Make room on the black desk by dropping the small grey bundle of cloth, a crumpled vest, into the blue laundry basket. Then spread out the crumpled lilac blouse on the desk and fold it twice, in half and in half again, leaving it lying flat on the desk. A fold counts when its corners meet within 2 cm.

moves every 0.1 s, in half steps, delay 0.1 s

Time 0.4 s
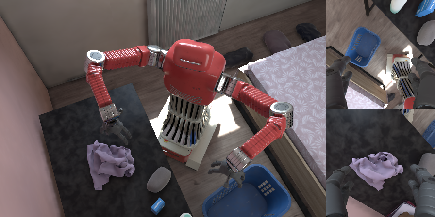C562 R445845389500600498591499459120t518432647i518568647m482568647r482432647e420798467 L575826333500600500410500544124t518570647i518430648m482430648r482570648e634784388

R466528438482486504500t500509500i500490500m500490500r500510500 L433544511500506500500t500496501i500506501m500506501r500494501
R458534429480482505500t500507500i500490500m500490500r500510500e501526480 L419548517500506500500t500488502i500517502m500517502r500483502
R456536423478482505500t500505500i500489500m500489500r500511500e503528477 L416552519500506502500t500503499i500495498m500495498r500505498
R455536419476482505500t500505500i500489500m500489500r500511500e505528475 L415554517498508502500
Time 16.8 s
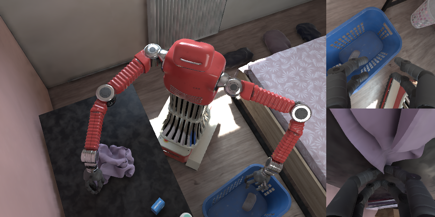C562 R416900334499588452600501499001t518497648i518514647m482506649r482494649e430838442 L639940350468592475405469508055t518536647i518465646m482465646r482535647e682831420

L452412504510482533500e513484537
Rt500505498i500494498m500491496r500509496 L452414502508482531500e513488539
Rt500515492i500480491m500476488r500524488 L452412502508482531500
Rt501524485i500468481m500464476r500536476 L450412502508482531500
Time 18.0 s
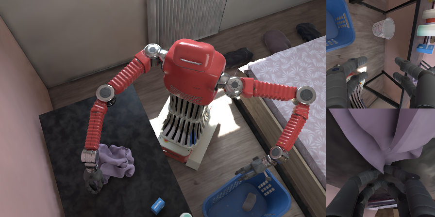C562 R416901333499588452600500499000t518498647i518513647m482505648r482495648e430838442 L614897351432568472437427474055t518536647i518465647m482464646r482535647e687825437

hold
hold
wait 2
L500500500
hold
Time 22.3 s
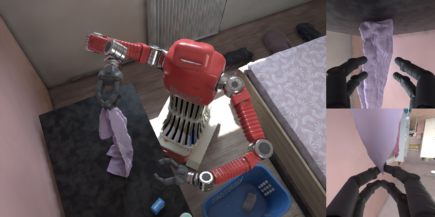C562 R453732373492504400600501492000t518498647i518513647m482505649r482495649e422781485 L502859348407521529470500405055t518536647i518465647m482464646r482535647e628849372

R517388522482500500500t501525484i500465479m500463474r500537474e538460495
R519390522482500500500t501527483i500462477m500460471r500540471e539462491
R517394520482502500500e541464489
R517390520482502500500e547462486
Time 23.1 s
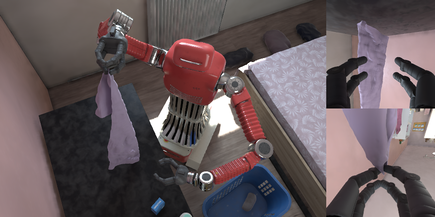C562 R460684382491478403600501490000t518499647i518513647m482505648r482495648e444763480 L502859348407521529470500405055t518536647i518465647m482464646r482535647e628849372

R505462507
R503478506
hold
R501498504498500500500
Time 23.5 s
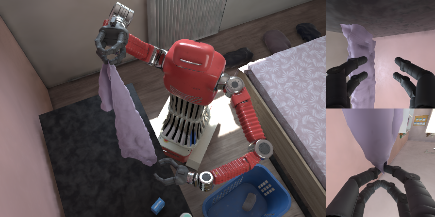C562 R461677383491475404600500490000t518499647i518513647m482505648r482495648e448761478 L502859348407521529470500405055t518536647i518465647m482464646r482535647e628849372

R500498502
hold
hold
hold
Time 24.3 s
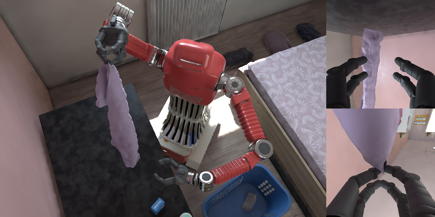C562 R461677382491474404600500490000t518499647i518513647m482505648r482495648e447761478 L502859348407521529470500405055t518536647i518465647m482464646r482535647e628849372

hold
hold
hold
hold
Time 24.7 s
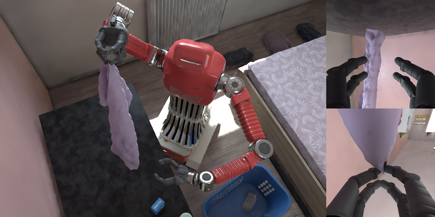C562 R461677382491474404600500490000t518499647i518513647m482505648r482495648e447761478 L502859348407521529470500405055t518536647i518465647m482464646r482535647e628849372

hold
hold
hold
hold
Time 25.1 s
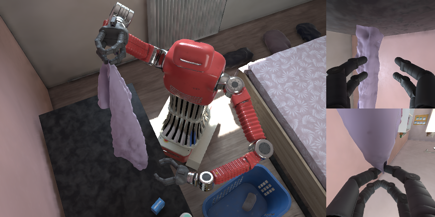C562 R461677382491474404600500490000t518499647i518513647m482505648r482495648e447761478 L502859348407521529470500405055t518536647i518465647m482464646r482535647e628849372

hold
hold
hold
hold
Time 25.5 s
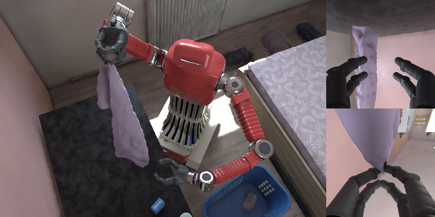C562 R461677382491474404600500490000t518499647i518513647m482505648r482495648e447761478 L502859348407521529470500405055t518536647i518465647m482464646r482535647e628849372

hold
hold
hold
hold
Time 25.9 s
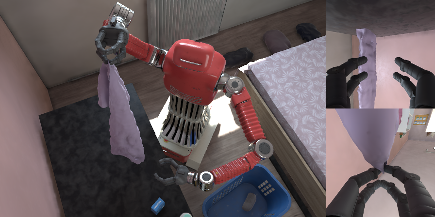C562 R461677382491474404600500490000t518499647i518513647m482505648r482495648e447761478 L502859348407521529470500405055t518536647i518465647m482464646r482535647e628849372

hold
hold
hold
hold
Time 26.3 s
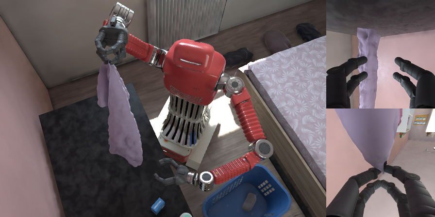C562 R461677382491474404600500490000t518499647i518513647m482505648r482495648e447761478 L502859348407521529470500405055t518536647i518465647m482464646r482535647e628849372

hold
hold
hold
hold
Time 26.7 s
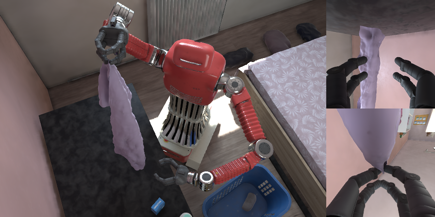C562 R461677382491474404600500490000t518499647i518513647m482505648r482495648e447761478 L502859348407521529470500405055t518536647i518465647m482464646r482535647e628849372

hold
hold
hold
hold
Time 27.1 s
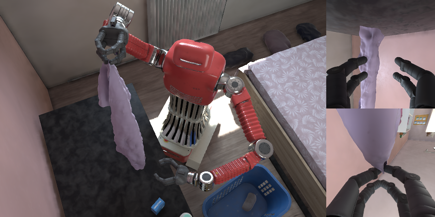C562 R461677382491474404600500490000t518499647i518513647m482505648r482495648e447761478 L502859348407521529470500405055t518536647i518465647m482464646r482535647e628849372

hold
hold
hold
hold
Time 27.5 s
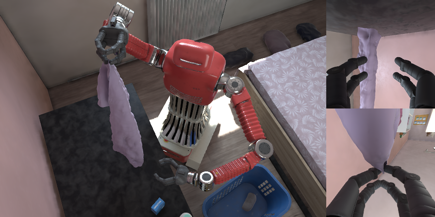C562 R461677382491474404600500490000t518499647i518513647m482505648r482495648e447761478 L502859348407521529470500405055t518536647i518465647m482464646r482535647e628849372

hold
hold
hold
hold
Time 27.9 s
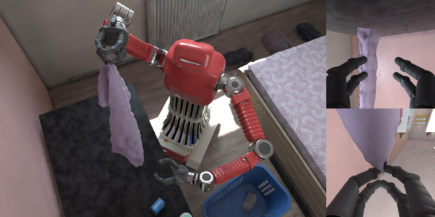C562 R461677382491474404600500490000t518499647i518513647m482505648r482495648e447761478 L502859348407521529470500405055t518536647i518465647m482464646r482535647e628849372

hold
hold
hold
hold
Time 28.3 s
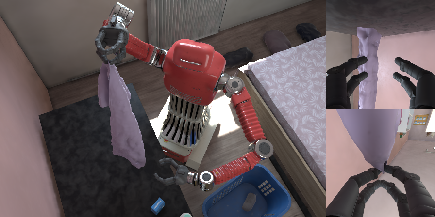C562 R461677382491474404600500490000t518499647i518513647m482505648r482495648e447761478 L502859348407521529470500405055t518536647i518465647m482464646r482535647e628849372

hold
hold
hold
hold
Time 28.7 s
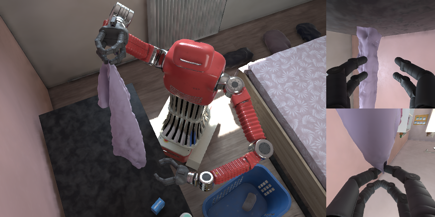C562 R461677382491474404600500490000t518499647i518513647m482505648r482495648e447761478 L502859348407521529470500405055t518536647i518465647m482464646r482535647e628849372

hold
hold
hold
hold
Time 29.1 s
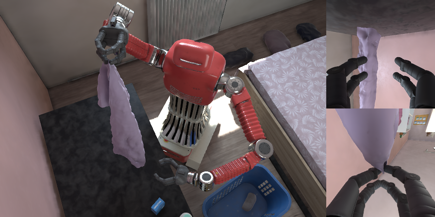C562 R461677382491474404600500490000t518499647i518513647m482505648r482495648e447761478 L502859348407521529470500405055t518536647i518465647m482464646r482535647e628849372

hold
hold
hold
hold
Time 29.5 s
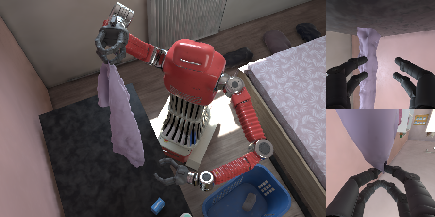C562 R461677382491474404600500490000t518499647i518513647m482505648r482495648e447761478 L502859348407521529470500405055t518536647i518465647m482464646r482535647e628849372

hold
hold
hold
hold
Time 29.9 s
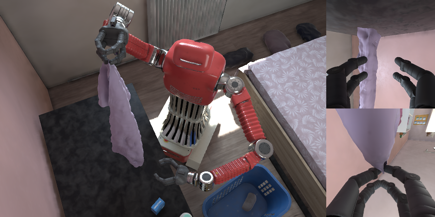C562 R461677382491474404600500490000t518499647i518513647m482505648r482495648e447761478 L502859348407521529470500405055t518536647i518465647m482464646r482535647e628849372

hold
hold
hold
hold
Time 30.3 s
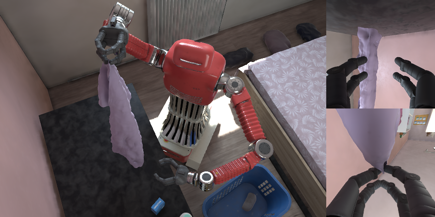C562 R461677382491474404600500490000t518499647i518513647m482505648r482495648e447761478 L502859348407521529470500405055t518536647i518465647m482464646r482535647e628849372

hold
hold
hold
hold
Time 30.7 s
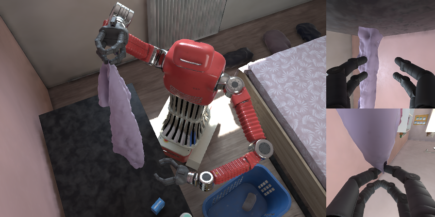C562 R461677382491474404600500490000t518499647i518513647m482505648r482495648e447761478 L502859348407521529470500405055t518536647i518465647m482464646r482535647e628849372

hold
hold
hold
hold
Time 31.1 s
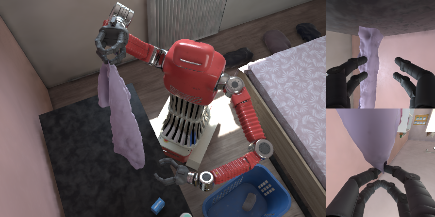C562 R461677382491474404600500490000t518499647i518513647m482505648r482495648e447761478 L502859348407521529470500405055t518536647i518465647m482464646r482535647e628849372

R499496504500504500500 L499498510500498500500
R497496506500506500500 L498498518500496500500
R495496511500508500500e498502496 L498500529500494500500
R489496511500514500500e499502496 L495504539500490500500
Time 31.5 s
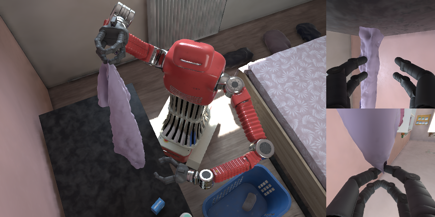C562 R460677383487474404599500487000t518499647i518513647m482505648r482495648e447761478 L502859352406521527472500404055t518536647i518465647m482464646r482535647e631849372

R485498512500518500500e499502496 L491508552500486500500
R484496518498522500500e501500496 L488508562500484500500
R482496518500522500500 L488510566500482500500
R482498516500522500500t501521487i500469483m500467479r500533479 L486510564500484500500
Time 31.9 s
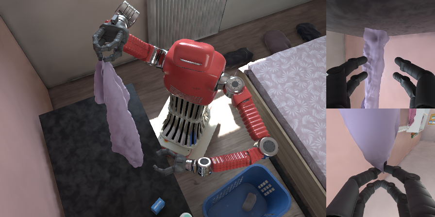C562 R456677386473474407596500472000t518499647i518513647m482505648r482495648e448761478 L499862364403521515484500401055t518536647i518465647m482464646r482535647e636845374

R484496516500522500500t501515492i500478490m500476487r500524487e508496499 L486508562500484500500
R484496516500520500500t501514493i500480491m500478488r500523488e507500491 L483506559500486500500
R483498512500518500500 L485506554500486500500
R485498512500520500500 L487508552500486500500e456418488
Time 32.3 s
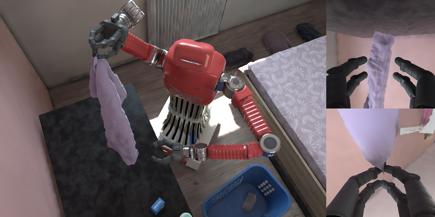C562 R452677389459474412591500458000t518498647i518513647m482505648r482495649e450760477 L495864376402520504495500400055t518536647i518465647m482464646r482535647e632828371

R486496516498520500500e509496495 L485510552500484500500e452446488
R482496516500526500500m500477488e513498488 L477516570500480500500e427468481
R470498518500534500500e519496488 L465524587500474498500e400496477
R469496522500534498500e519496489 L461524588500474498500
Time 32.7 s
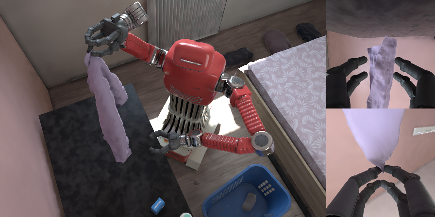C562 R448677392445474420582500443000t518498647i518513647m482505648r482495649e451760476 L491867388402520492508500400055t518536647i518465647m482464646r482536647e622821369

R475496521500532500500e518498486 L465524585500476500500
R478496519500528500500 L465518575498478500500
R480498515500524500500 L470516560498480500500
R486496514498520500500 L474512550500484500500
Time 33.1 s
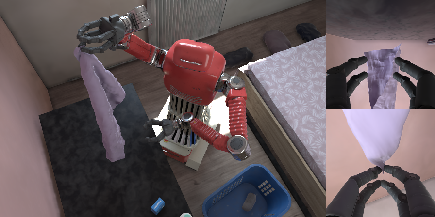C562 R440677397427474436566500425000t518498647i518513647m482505649r482495649e456758474 L483873406406521474527499404055t518536647i518465647m482464646r482536647e589828366

R489496511498516500500 L481508539500488502500
R493496509500510500500 L487504526500492502500
R497498506500506500500 L490502517500496500500
L495500509500498500500
